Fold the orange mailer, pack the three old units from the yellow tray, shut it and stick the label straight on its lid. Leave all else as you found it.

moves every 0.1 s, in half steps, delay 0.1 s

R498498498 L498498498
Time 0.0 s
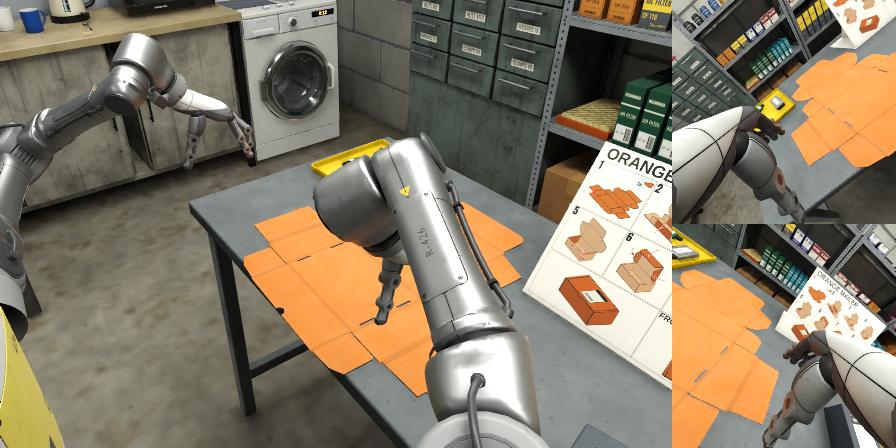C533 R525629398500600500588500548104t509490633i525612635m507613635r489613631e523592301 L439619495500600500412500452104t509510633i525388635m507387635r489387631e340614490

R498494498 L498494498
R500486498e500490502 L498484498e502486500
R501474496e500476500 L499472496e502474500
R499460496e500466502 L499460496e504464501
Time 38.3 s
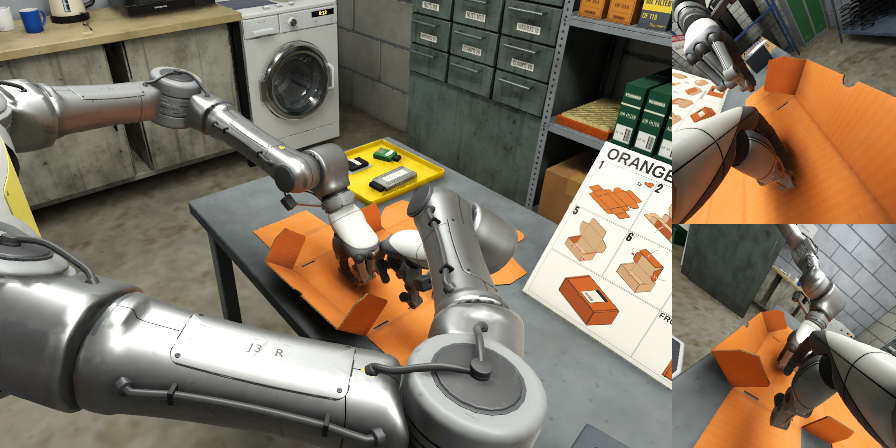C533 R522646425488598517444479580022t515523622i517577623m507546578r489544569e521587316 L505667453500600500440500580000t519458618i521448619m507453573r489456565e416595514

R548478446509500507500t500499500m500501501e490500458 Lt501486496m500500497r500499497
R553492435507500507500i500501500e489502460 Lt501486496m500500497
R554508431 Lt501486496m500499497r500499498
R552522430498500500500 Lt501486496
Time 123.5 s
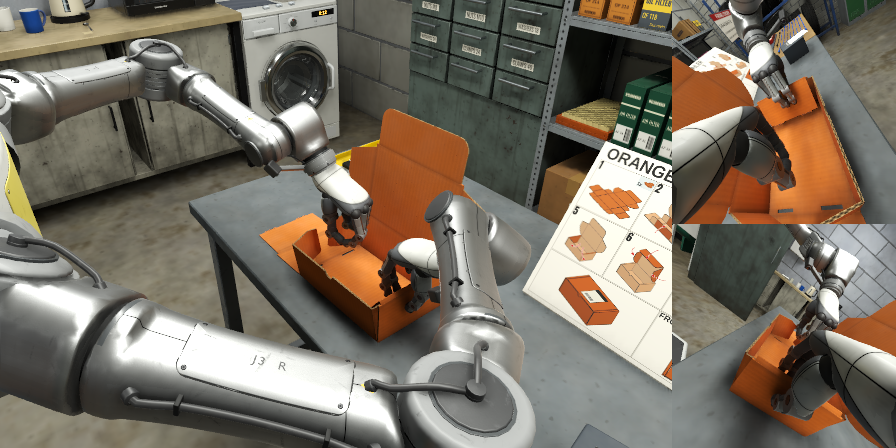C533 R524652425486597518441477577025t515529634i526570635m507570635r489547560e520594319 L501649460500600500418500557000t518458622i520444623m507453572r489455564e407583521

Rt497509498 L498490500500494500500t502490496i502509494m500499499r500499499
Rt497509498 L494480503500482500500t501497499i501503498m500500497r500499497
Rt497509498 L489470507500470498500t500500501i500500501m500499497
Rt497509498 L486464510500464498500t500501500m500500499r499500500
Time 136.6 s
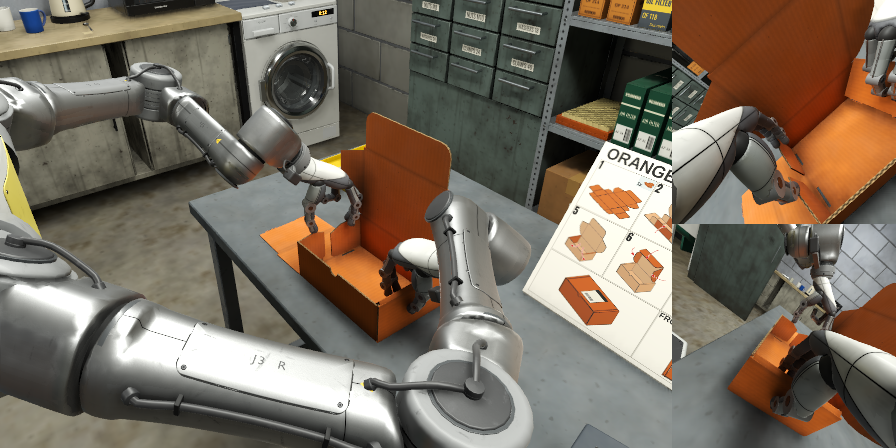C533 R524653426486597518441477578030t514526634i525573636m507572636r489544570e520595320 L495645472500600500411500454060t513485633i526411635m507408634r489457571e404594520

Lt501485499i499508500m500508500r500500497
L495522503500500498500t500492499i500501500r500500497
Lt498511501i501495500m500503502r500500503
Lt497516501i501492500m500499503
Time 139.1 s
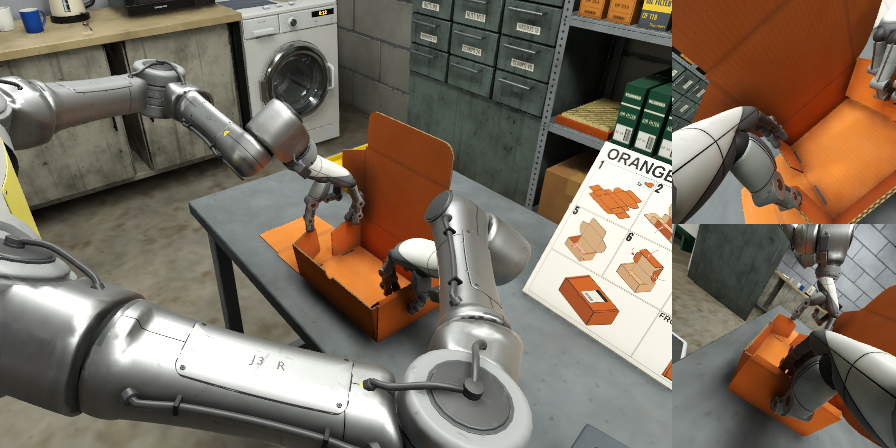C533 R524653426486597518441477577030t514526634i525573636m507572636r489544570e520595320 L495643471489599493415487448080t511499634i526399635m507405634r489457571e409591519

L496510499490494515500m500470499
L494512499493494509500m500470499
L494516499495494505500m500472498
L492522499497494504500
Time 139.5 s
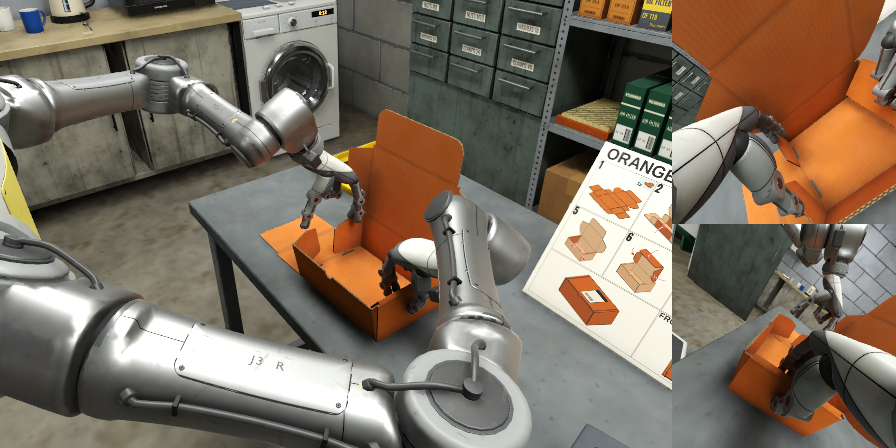C533 R524653426486597518441477577030t514526634i525573636m507572636r489544570e520595320 L495641470486599490418483446094t510504634i526394635m506394635r489457571e410589518

L490524497497496504500
L490522497495496505500m501488499
L492520497495496505500m501496501
L493518495495496505500m501503503
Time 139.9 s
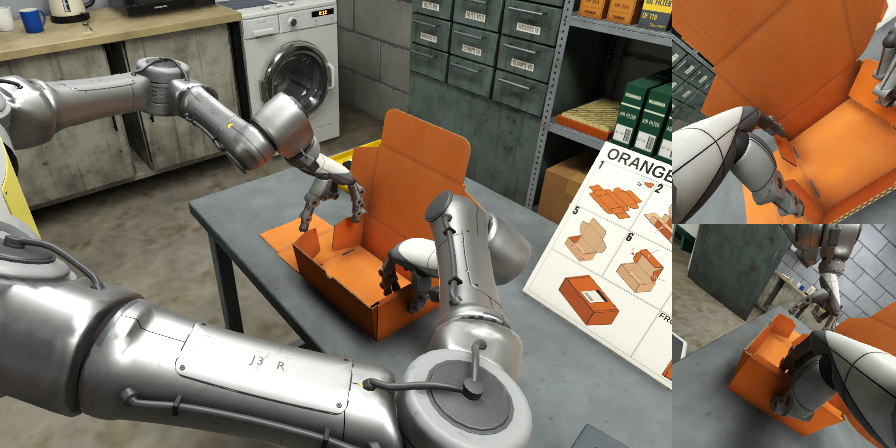C533 R524653426486597518441477577030t514526634i525573636m507572636r489544570e520595320 L494642469489599492420486442104t510504634i526394635m506374632r489457571e410591518

L491516495495496505500m501508504
L491516495m501512504
L491516495495498507500m501516505
Lm500519505
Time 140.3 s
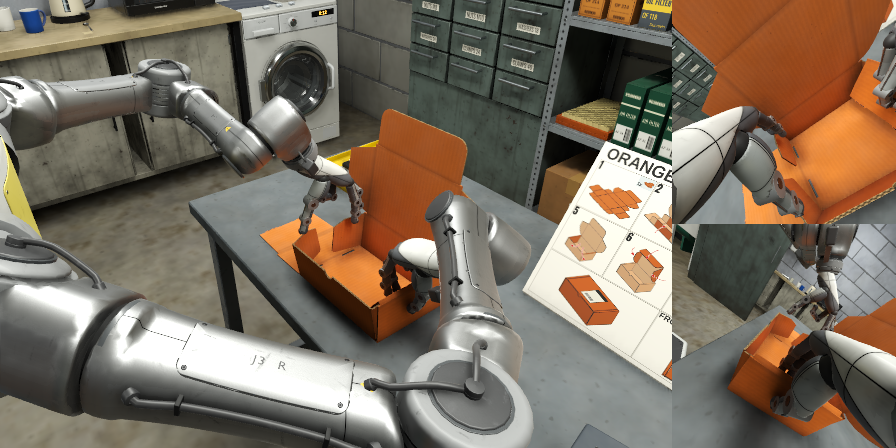C533 R524653426486597518441477577030t515526634i525573636m507572636r489544570e520595320 L494642468490599493421488440102t510504634i526394635m507379634r489457571e411591518

Lm500518503
Lm500517502
L492514499m500519502
L492514499493500505500t499507499
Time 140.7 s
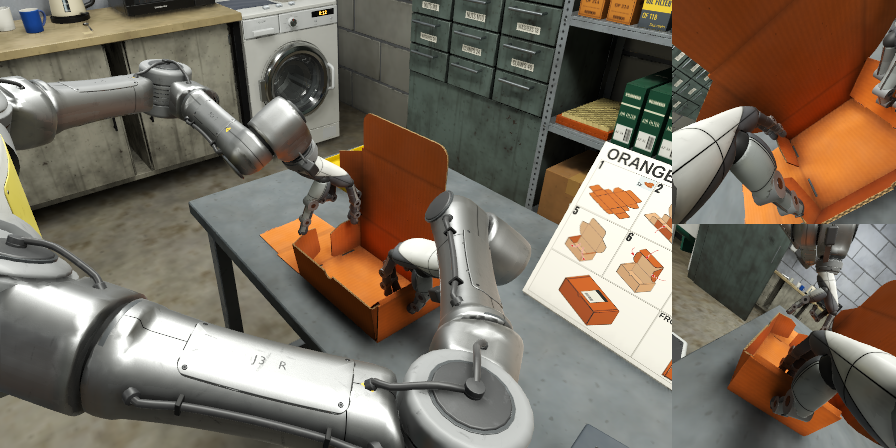C533 R525653426486597518441477577030t515526634i525573636m507572636r489544570e520595320 L494642468489599493421487440097t510504634i526394635m507389635r489457571e411591517

Lt498513496
Lt498516494
Lt498515494
L494510499t499509496
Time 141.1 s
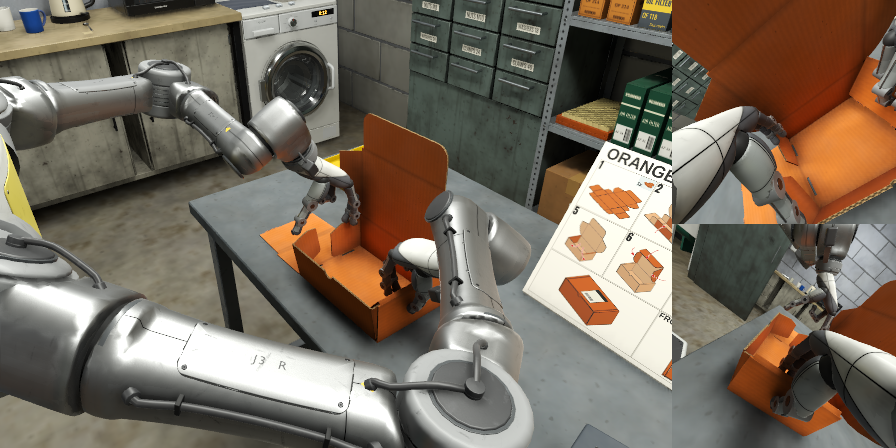C533 R524653426486597518441477577030t515526634i525573636m507572636r489544570e520595319 L493643468489599491421486440104t507522628i526394635m507401636r489457571e410591518

hold
Lt500503498
hold
hold
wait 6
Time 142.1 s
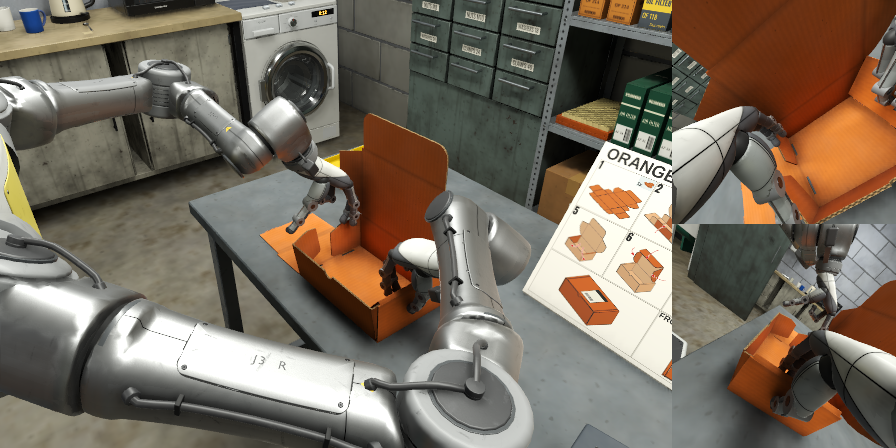C533 R524653426486597518441477577030t515526634i525573636m507572636r489544570e520595320 L493643468488599491421485440104t507527625i526394635m507404636r489457571e410591518

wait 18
Lm500488500
Lm500487500
Lm500487500
Lm500487499
Lm501487499
Lm501487499
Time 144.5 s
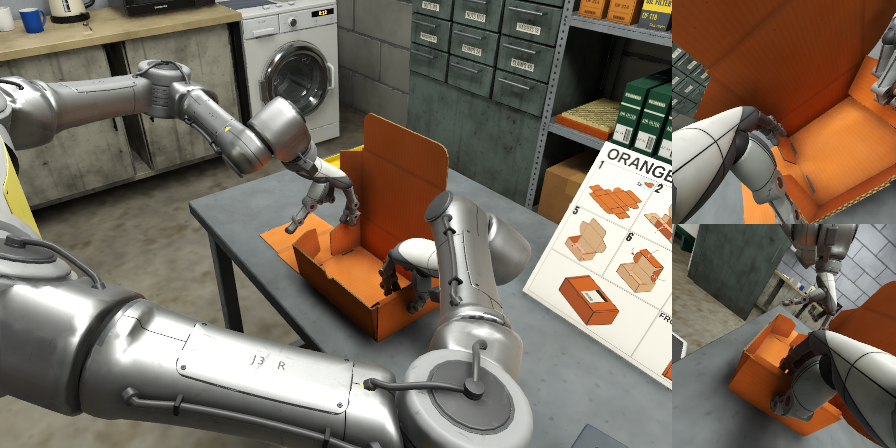C533 R524653426486597518441477577030t514526634i525573636m507572636r489544570e520595320 L493643468488599491421485440104t507527625i526394635m506401635r489457571e410591518

Lm502487499
Lm502487499
Lm503487499
Lm502488499
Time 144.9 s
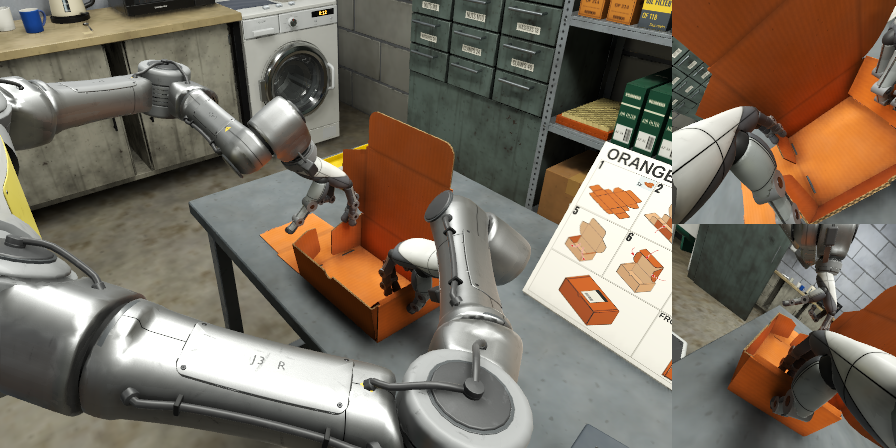C533 R524653426486597518441477577030t514526634i525573636m507572636r489544570e520595320 L493643468488599491421485440104t507527625i526394635m508398633r489457571e410591518

Lm501490500
Lm499494501
Lm498497502
L496512499498498502500m498500502
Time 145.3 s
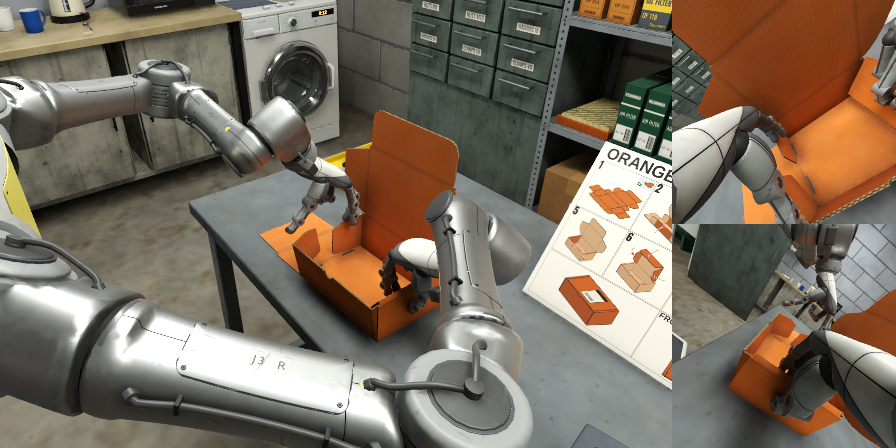C533 R524653426486597518441477577030t514526634i525573636m507572636r489544570e520595320 L493643468489599491421486440104t507527625i526394635m507397632r489457571e410591518

L494512497500496500500m498501502e509502495
L493514495502494498500m500500502
L491514495505492495500m501498502
L489518492505490491500m503496501
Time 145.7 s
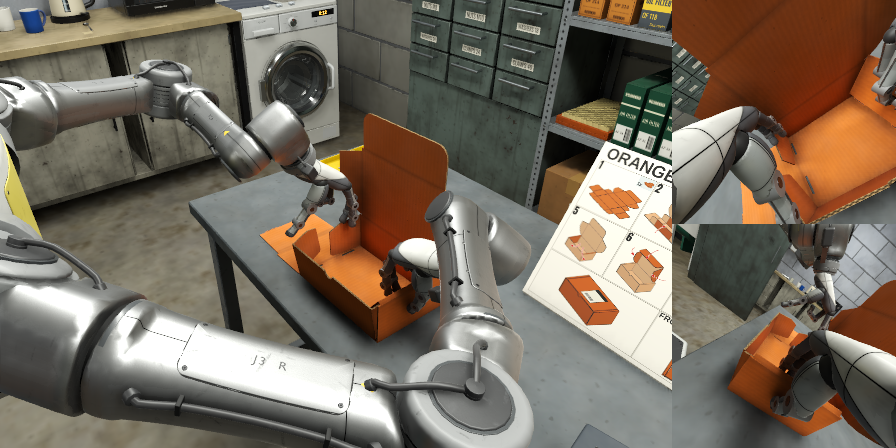C533 R525653426486597518441477577030t515526634i525573636m507572636r489544570e520595320 L493644467490599493423488438104t507527625i526394635m505401633r489457571e411592517

L489520492508492489500m504495501
L489524494512496487500m504495501
L491524495514498486500
L492522497510500489500m500497501
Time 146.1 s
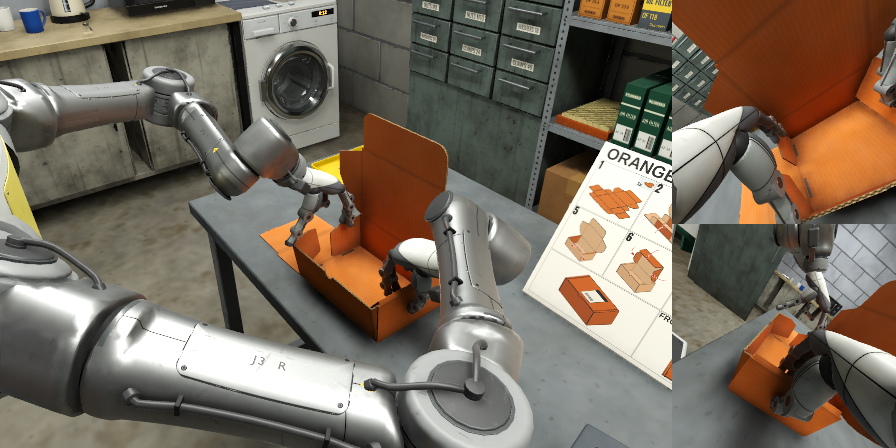C533 R524653426486597518441477577030t515526634i525573636m507572636r489544570e520595320 L492645466501600501426501433104t507527625i526394635m509398633r489457571e411595516

L496518499505500493500m496498502
L496516501m494499502
L496514501498500502500t500499501m494500502
Lt500498502m497501503
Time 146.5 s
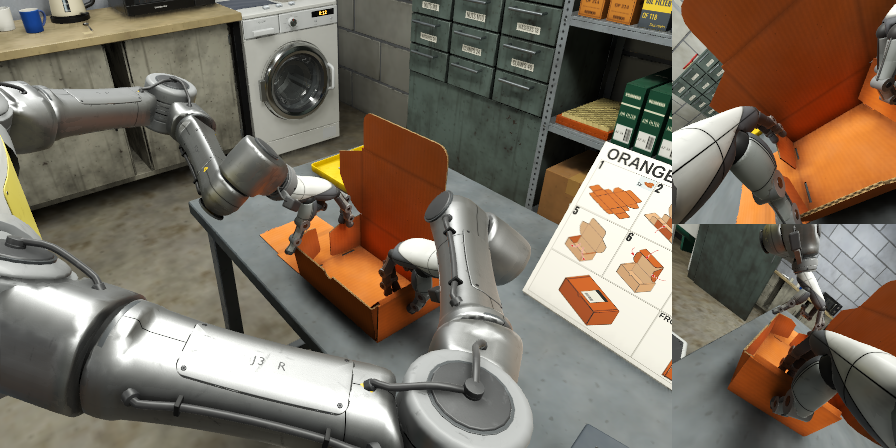C533 R524653426486597518441477577030t515526634i525573636m507572636r489544570e520595320 L491647466509599508427513433104t507528625i526394635m505396633r489457571e411599515

L498512502m501503503
Lt501495503m500498502
Lt502487505m499494501
Lt503481507m498490500
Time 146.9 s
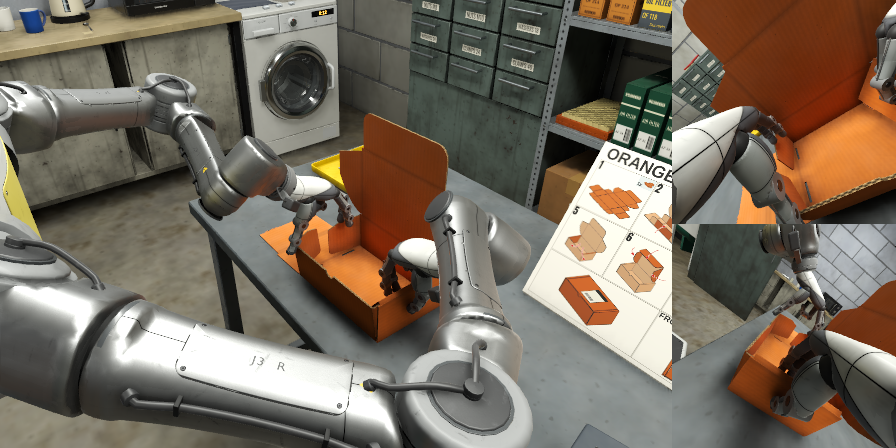C533 R524653426486597518441477577030t514526634i525573636m507572636r489544570e520595320 L491647466510599509427513433104t507523628i526394635m503395635r489457571e412599515

Lm499488498
Lm500496498
Lm502506500
Lt500497501
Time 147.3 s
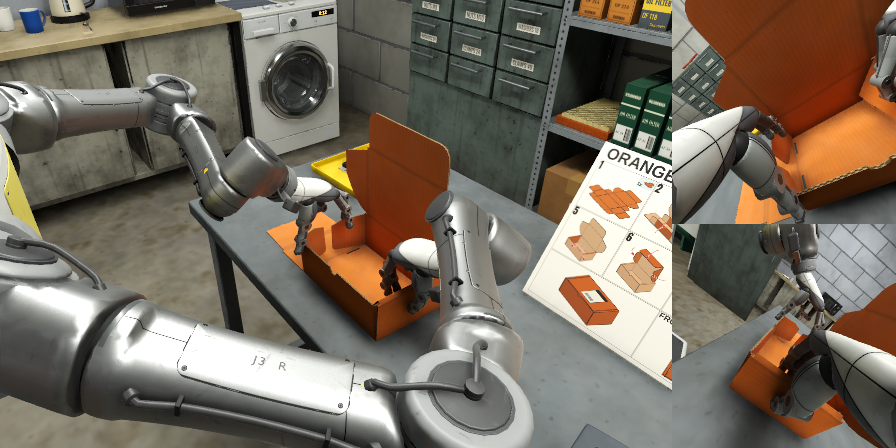C533 R525653426486597518441477578030t514526634i525573636m507572635r489544570e520595320 L491648466509599508426512433104t509508634i526394635m501382632r489457571e411599515

Rt500501500 Lm501506501
hold
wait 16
Lt500501500m502504502
Lt500499499m506509503
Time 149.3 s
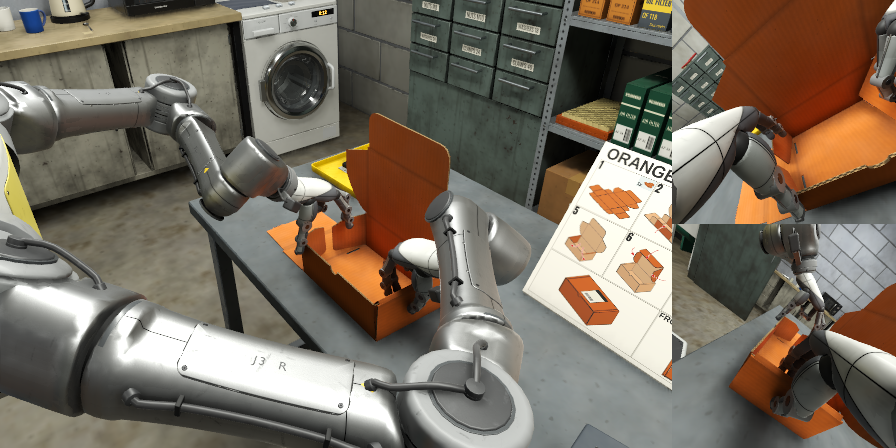C533 R525653426486597518441477578031t514525634i525573636m507572635r489544570e520595320 L491648466509599508426512433103t509508634i526394635m502384632r489457571e411599515

hold
Lt501495501m502507502
Lt502494502
Lt502495501m498504501
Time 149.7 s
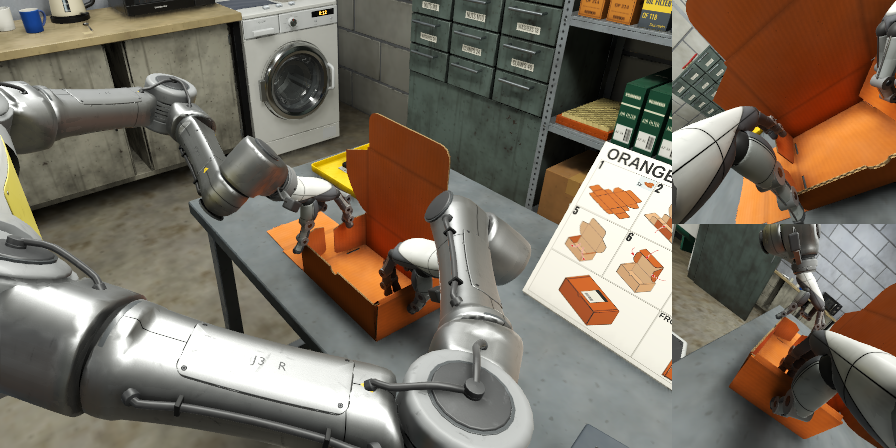C533 R525653426486597518441477578031t514525634i525573636m507572635r489544570e520595320 L492647466509599508426512433103t509510632i526394635m508387633r489457571e411599515

Lt503497501
hold
hold
hold
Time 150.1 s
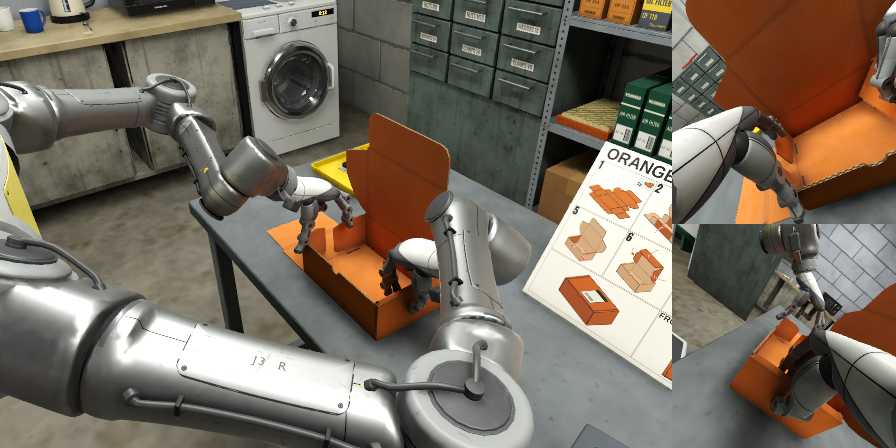C533 R525653426486597518441477578031t514525634i525573636m507572635r489544570e520595320 L492647466509599508426512433100t509507634i526394635m506387633r489457571e411599515

hold
Lt501496500
Lt501493501
hold
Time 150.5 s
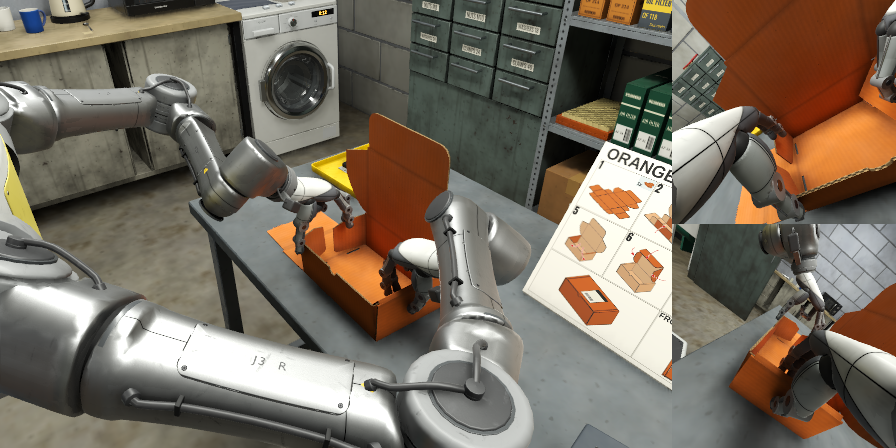C533 R525653426486597518441477578031t514525634i525573636m507572635r489544570e520595320 L491647466509599508426512433100t509506633i526394635m506387633r489457571e411599515

hold
Lt501496500
hold
hold
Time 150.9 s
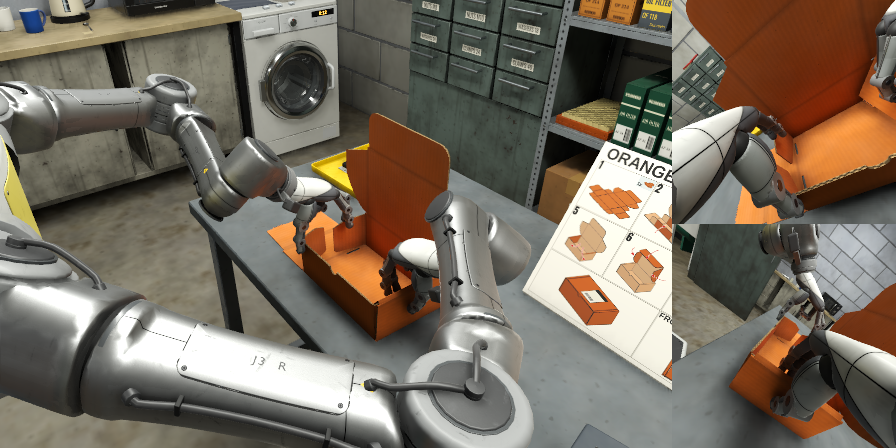C533 R525653426486597518441477578031t514525634i525573636m507572635r489544570e520595320 L491647466509599508426513433098t510504633i526394635m506387633r489457571e411599515

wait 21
R498500500
R498500500498502500500t500508499i500497499m500497499 L500508502
R500502498t501518495i499492497m500492496r500500497
R500502498498502498500t502528491i499487496m499487495 L501510504
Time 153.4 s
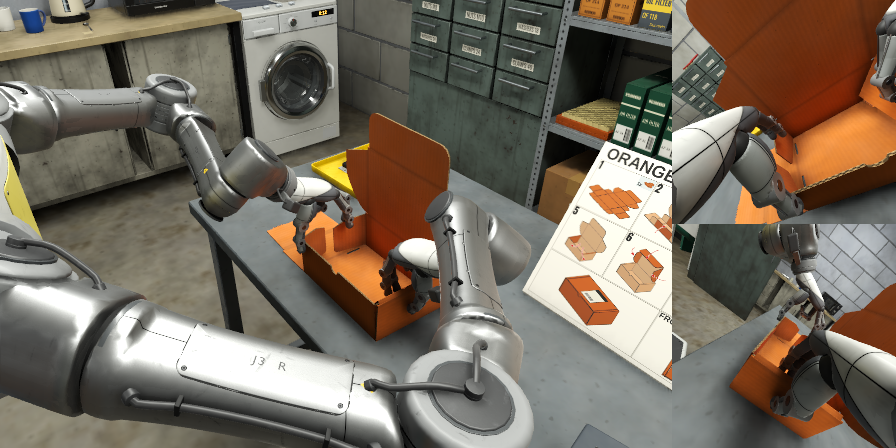C533 R525653426486598517442478578028t515527634i525572636m507571635r489544570e520595319 L492647466509599509426513433096t510503633i526394635m506387632r489457571e411599515

R498500498498504498500t502528490i498487496m499487495r500500497
R498500500t501525491i499490497m499490497r500500497
R500500500t500523491i499491497m500491497r500501497 L500510502
R500500500498504500500t500523492m500491497r500501497
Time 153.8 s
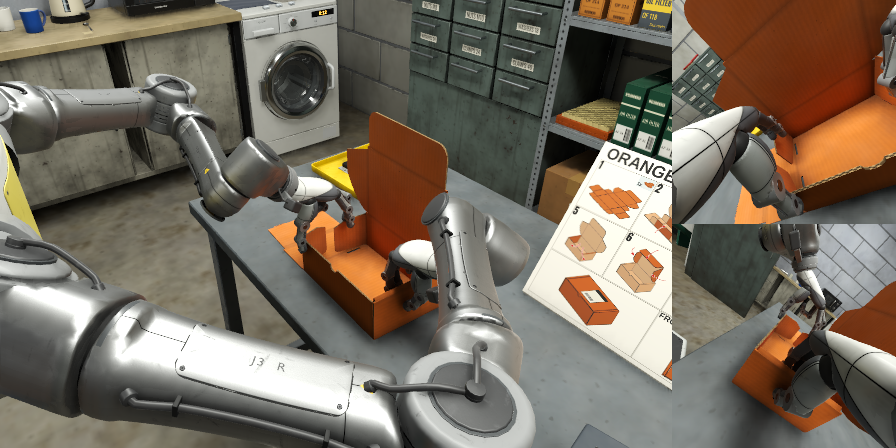C533 R525653425488598517443479579009t517538632i525563633m506562633r489544565e520594318 L492647466509599509426513433096t510503633i526394635m506388632r489457571e411599515

R500502498t500523491i499490497m500490496r500501497 L500510502
R498502498498504498500t500523491i499489497m499488495r500501497
Rt499522491i498488497m499487495
R500500498t499523491i498488496r500501498
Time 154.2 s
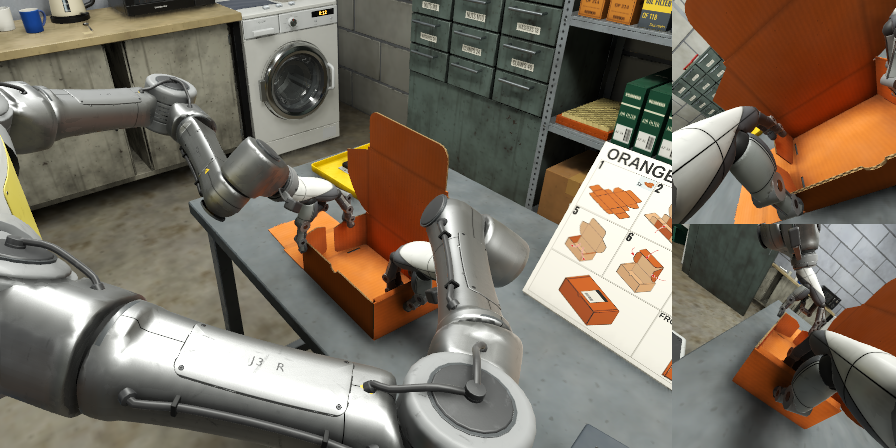C533 R525654425489598516444481581007t517540632i526563634m507562633r489546561e520594318 L492647467509599509426513433097t510503633i526394635m506388632r489457571e411599515

R500500498500502500500t499523491
Rt499523491m499487494
Rt498523491
Rt498523490
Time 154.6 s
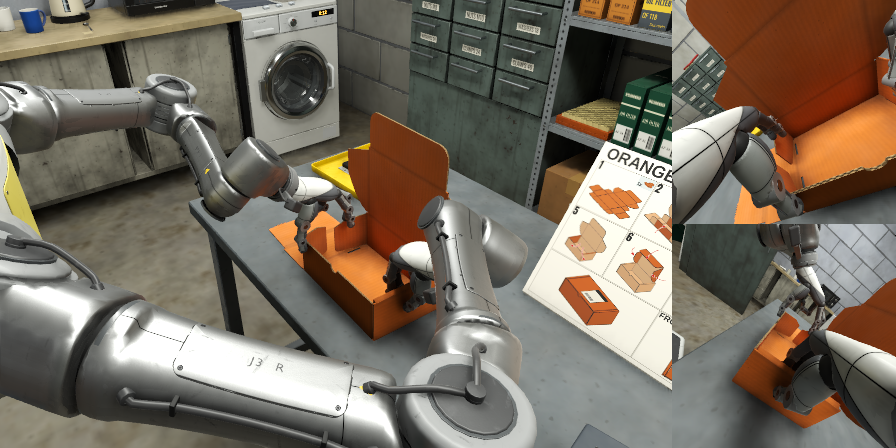C533 R525653424489598516445481581006t517540633i526563634m507562634r489547560e520594317 L492647467510599509427513433097t510503633i526394635m506388632r489457571e412599515

Rt498523490
R500500500t498523490
Rt498523490
R498502500t497523490
R498506498500502500500t497523490
R498510498502502502500t497523490
R496514497504502503500t497522490
R496518497504502503500t496522490
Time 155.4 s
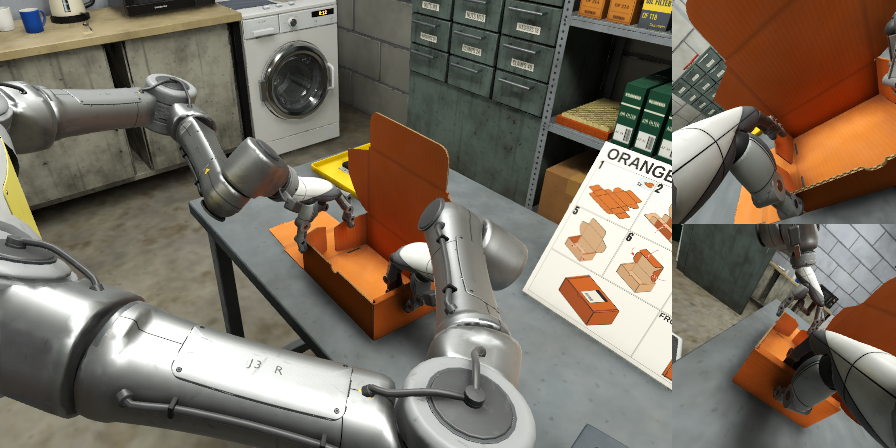C533 R525654424489598518446479582006t517540632i526562634m507562634r489547560e520594317 L492647467510599509427513433097t510503633i526394635m506387632r489457571e412599515

R494520497t496522490
R494518497500502502500t496521491
Rt502523490m499488495
Rt502523490
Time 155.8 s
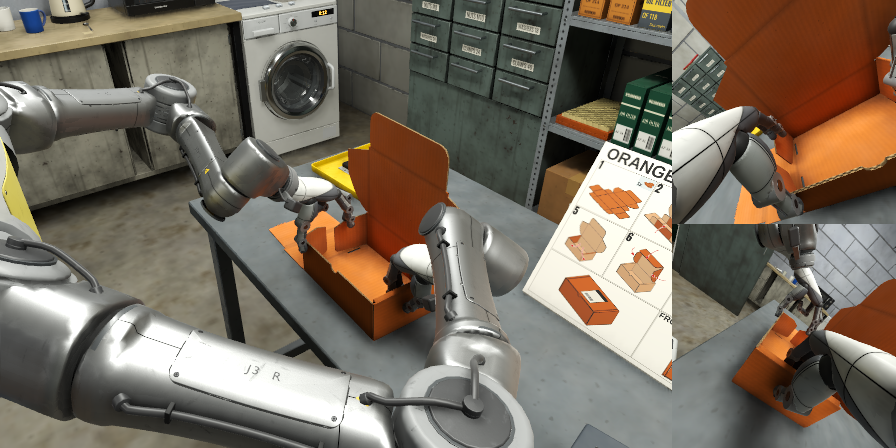C533 R525654424489597520447477582005t517541632i526562634m507562634r489547560e519595315 L492647467510599509427513433096t510503633i526394635m506387632r489457571e412599515

Rt502523490
Rt502521491i498490496m499489495
R494522497t501518493i498492497m499491496
R494526497t501516495i498493498m499492497
R494530497t501514495
R494534497t501513495i499494498m499493497
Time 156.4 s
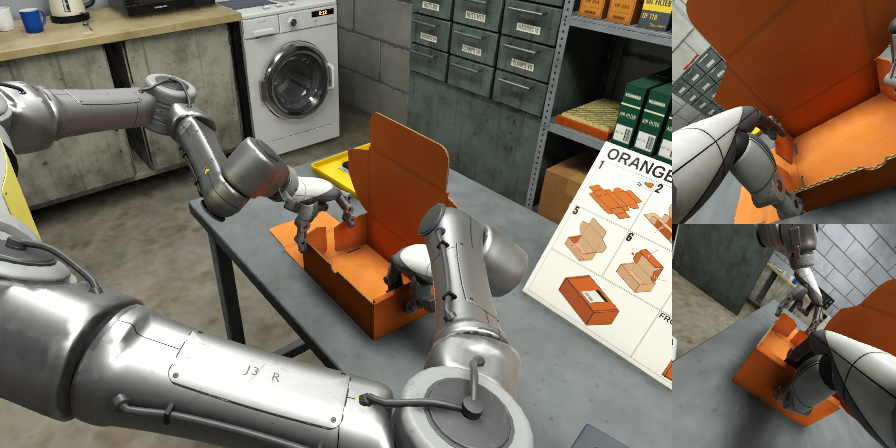C533 R525654424489597520447477582005t517541632i525562634m507562634r489547560e519595315 L492647467510599509426513433096t510503633i526394635m506387632r489457571e412599515

Rt501512496
R494534497t500512497m499494498
Rt500511497i499496499
Rt500511497m500495498
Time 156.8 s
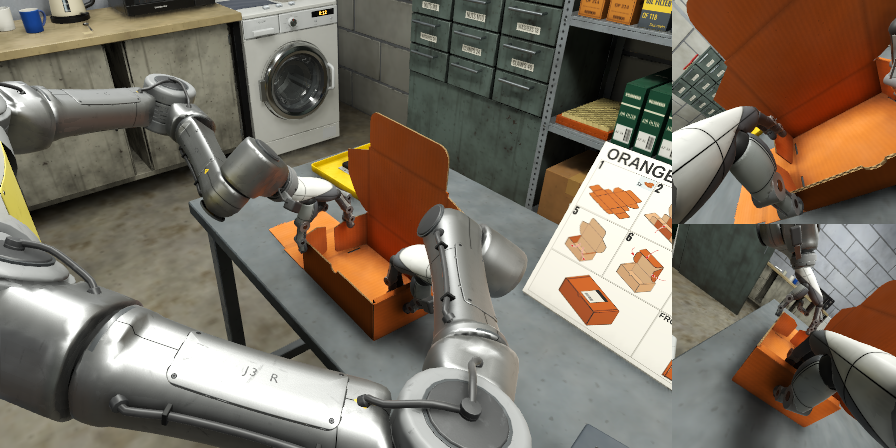C533 R526654424490597521447477582004t517540632i525561634m507561634r489548560e519596315 L492647466510599509426513433096t510503633i526394635m506387632r489457571e412599515

Rt500511497
R494536497t500511497
R494538497t500511496
R494540497t500511496
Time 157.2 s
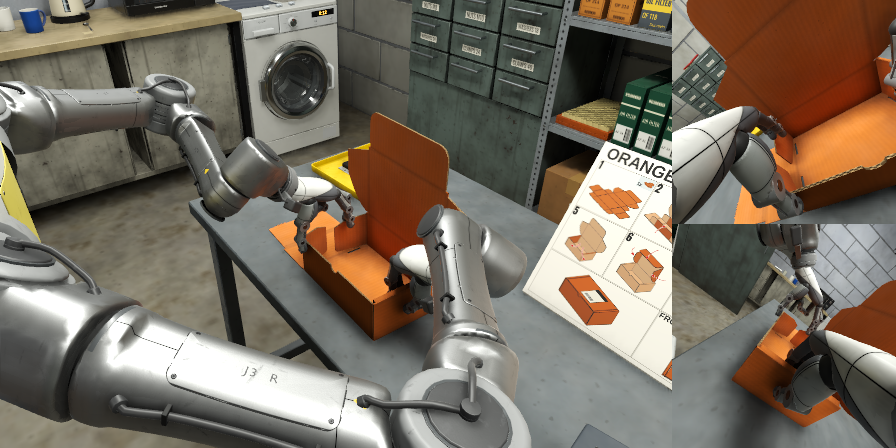C533 R526654424490597521447477581005t517540633i524561634m507561634r489548560e519596315 L492647466510599509426513433096t510503633i526394635m506387632r489457571e412599515

R494542497t500511496
Rt500511497
Rt500511497
Rt500511496
Rt500511496
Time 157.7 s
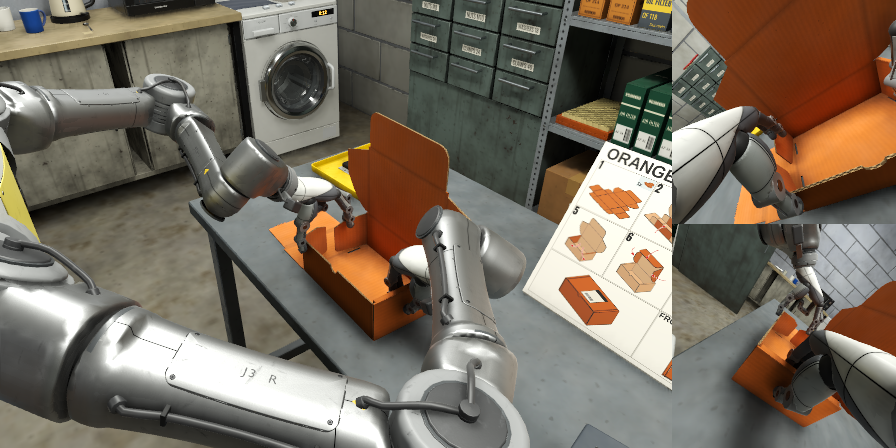C533 R526655424491597521446477581005t517539632i524561634m507561634r489548560e519596315 L492647466510599508426513433096t510503633i526394635m506387632r489457571e412599515

Rt500511496
R494542497t500511496
R494546497t500511497
R494548497t500511497
R495550495t500511497
Rt501512497
Rt501512496
Rt501512496
Rt501512496
Rt501515495i500495498m499494498
R494550497491500507500t502523490i499491496m499490495
R494550497487500506500t502524490
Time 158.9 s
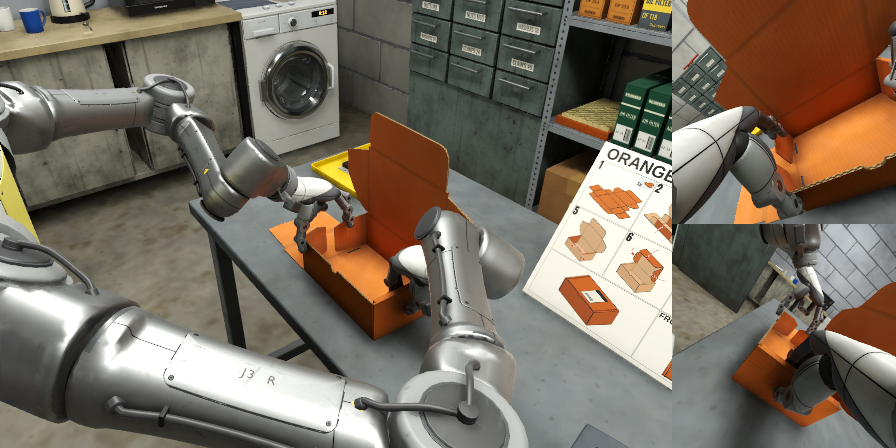C533 R526655425492597522446477581005t517539633i525560634m507560634r489548560e519596315 L492647466510599508426513433096t510503633i526394635m506386633r489457571e412599515

R494550497485502504500t502524490i498491496m499490495
R495550495484502502500t502524490e502502514
R495550495483502504500t502524490
R495550495485500504500t502524490
